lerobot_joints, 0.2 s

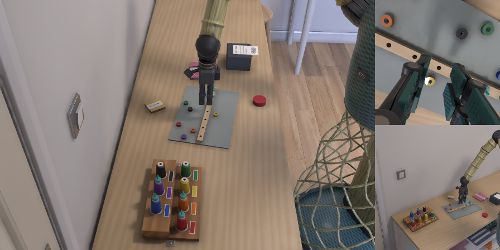R joints 135 32 9 121 -68 -31 69, 609 -319 95, 0 1 -100, -36 -93 -1, 30. Torso joints 694. Base. Camera 1066 863 1080, -23 -71 -67, -95 31 0
{"j1.pos": 135.1, "j2.pos": 31.8, "j3.pos": 9.1, "j4.pos": 120.8, "j5.pos": -68.3, "j6.pos": -30.7, "j7.pos": 69.1, "grip.pos": 26, "t1.pos": 693.5, "forward.pos": 0.0, "left.pos": 0.0, "turn_left.pos": 0.0}

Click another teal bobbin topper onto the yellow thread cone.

{"j1.pos": 136.3, "j2.pos": 33.5, "j3.pos": 4.7, "j4.pos": 122.7, "j5.pos": -71.4, "j6.pos": -28.6, "j7.pos": 68.8, "grip.pos": 26, "t1.pos": 693.0, "forward.pos": 0.0, "left.pos": 0.0, "turn_left.pos": 0.0}
